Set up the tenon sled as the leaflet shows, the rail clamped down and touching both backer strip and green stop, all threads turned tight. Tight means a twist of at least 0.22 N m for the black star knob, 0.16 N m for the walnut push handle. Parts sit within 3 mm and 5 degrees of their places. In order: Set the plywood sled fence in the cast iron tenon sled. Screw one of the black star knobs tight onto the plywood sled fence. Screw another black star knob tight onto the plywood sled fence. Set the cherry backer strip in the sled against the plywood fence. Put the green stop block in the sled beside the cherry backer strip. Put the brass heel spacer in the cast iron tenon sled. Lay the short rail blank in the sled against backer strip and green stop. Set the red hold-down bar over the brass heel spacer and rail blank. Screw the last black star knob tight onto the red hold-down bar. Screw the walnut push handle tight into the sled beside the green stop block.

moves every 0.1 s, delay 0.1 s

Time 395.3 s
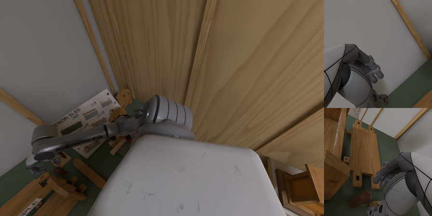C546 R347659294500600503419502442046t514519634i526582635m507582635r489543571e448621336 L334598225471591528566541437032t515473634i525425635m507426635r489425631e407593123 E419546

R501507500
hold
hold
hold
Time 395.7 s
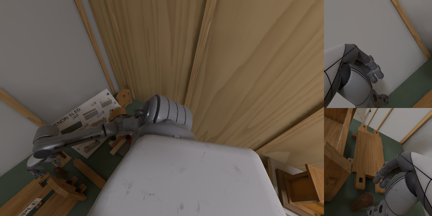C546 R346662294500600500420500440046t514519634i526582635m507582635r489543571e448621336 L334598225470591528566541437032t515473634i525425635m507426635r489425631e407593123 E419546

R501505499
R501511499
R501518500500501500500m500499500
R501522501t500501500i500499500
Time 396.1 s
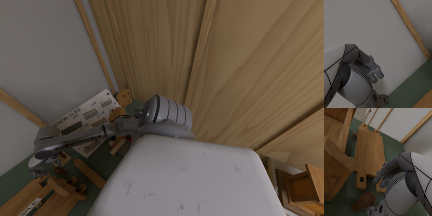C546 R346664294500600500420500440046t514519634i526582635m507582635r489543571e449622335 L334598225471591528566541437032t515473634i525425635m507426635r489425631e407593123 E419546

R501520500t500504500i499498500m500498500
R501514500t500501500i500499500m500499500
R501507500
hold
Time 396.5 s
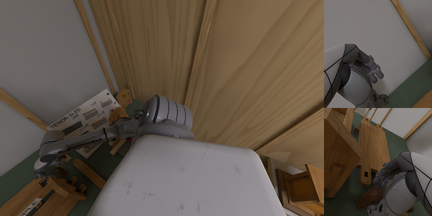C546 R346673294500600500419500441043t514522634i526580635m507581635r489543571e450624332 L334598225471591528566541437032t515473634i525425635m507426635r489425631e407593123 E419546

hold
R502499500
Rt500501500i500499500m500498500
Rt501504500i500495500m500495500
hold
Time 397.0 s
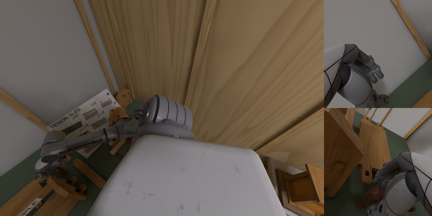C546 R346673294500600500419500441043t514521634i526580635m507580635r489543571e450624332 L334598225471591528566541437032t515473634i525425635m507426635r489425631e407593123 E419546

Ri500496500m500495500
Rt500503500i500496500m500495500
Ri500496500m500495500
Rt500503500i500496500m500495500
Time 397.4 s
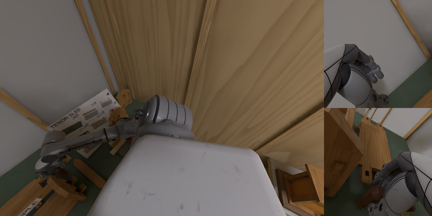C546 R346673294500600500419500441031t515526634i526573635m507572635r489543571e450624332 L334598225471591528566541437032t515473634i525425635m507426635r489425631e407593123 E419546

Rt500503500i500496500m500495500
Rt501503500i500496500m499500500
Rt500499500i500496500m500501500
Ri500495500
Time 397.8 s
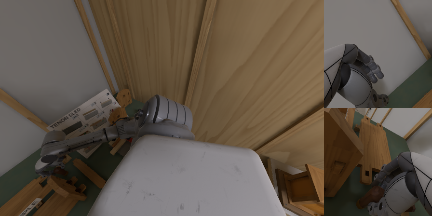C546 R346673294500600500419500441028t515526634i526570636m506571636r489543571e450624333 L334598225471591528566541437032t515473634i525425635m507426635r489425631e407593123 E419546

Rt500505499i499498499m500496499
Rt501511498i499498499m500494498r500500497
Rt501509499i499500499m500496499
Rt501508499i500498499m500496499r500500497
